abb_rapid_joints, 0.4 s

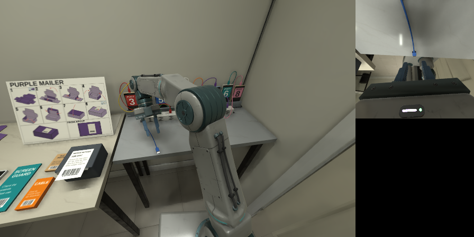R joints -22 27 16 78 2 110 17, 406 248 80, -54 -23 -81, 37 -93 1, 37. Torso joints 220. Head -2 38. Camera 10 148 464, 79 -3 -61, -3 -100 0
MoveAbsJ [-22.2,27.3,15.6,77.8,2.1,110.3,17.0], vmax, fine, tool0;
g_MoveTo 36.9;
Set_torso [219.7];
Set_head [-1.9,37.8];

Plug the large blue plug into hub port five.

MoveAbsJ [-21.7,28.5,15.7,84.3,3.0,106.8,15.9], vmax, fine, tool0;
